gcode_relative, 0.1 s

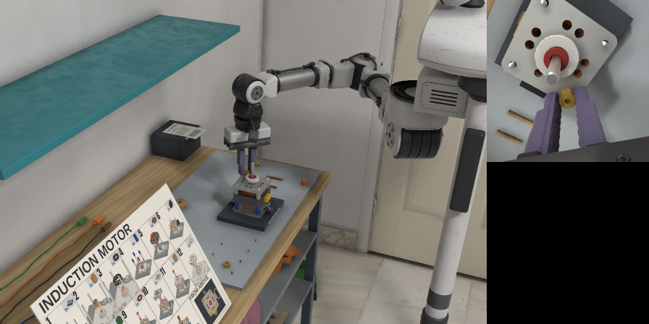R 650 -20 938, 0 1 -100, 71 70 1, 16. Base. Camera 102 1380 1733, 33 -83 -46, -92 -38 2

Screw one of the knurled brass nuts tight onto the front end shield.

G91 G1 X0.0 Y0.0 Z0.0 A0.1 B0.2 C-12.4 S8.9
